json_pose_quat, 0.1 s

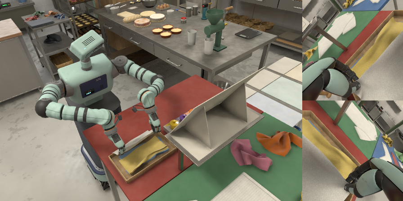R 645 -111 927, -13 0 -99, 99 -1 -13, 0, tips 13 34 104, 18 45 105, 3 46 104. L 645 104 928, -14 0 -99, -99 1 14, 0, tips 14 -37 102, 18 -48 104, 3 -44 104. Base. Camera 1368 -371 1828, -66 43 -62, 59 80 -7
{"right": {"position": [0.645, -0.111, 0.927], "rotation": [0.046, -0.709, -0.702, 0.048], "gripper": 0.000, "thumb": [0.013, 0.034, 0.104], "index": [0.018, 0.045, 0.105], "middle": [0.003, 0.046, 0.104]}, "left": {"position": [0.645, 0.104, 0.928], "rotation": [0.049, 0.701, -0.710, -0.047], "gripper": 0.000, "thumb": [0.014, -0.037, 0.102], "index": [0.018, -0.048, 0.104], "middle": [0.003, -0.044, 0.104]}, "base": [0.000, 0.000, 0.000]}

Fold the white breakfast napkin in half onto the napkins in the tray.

{"right": {"position": [0.662, -0.112, 0.917], "rotation": [0.046, -0.709, -0.702, 0.047], "thumb": [0.014, 0.042, 0.101], "index": [0.018, 0.039, 0.103], "middle": [0.003, 0.044, 0.103]}, "left": {"position": [0.663, 0.103, 0.917], "thumb": [0.014, -0.041, 0.101], "index": [0.017, -0.044, 0.103], "middle": [0.003, -0.043, 0.104]}}
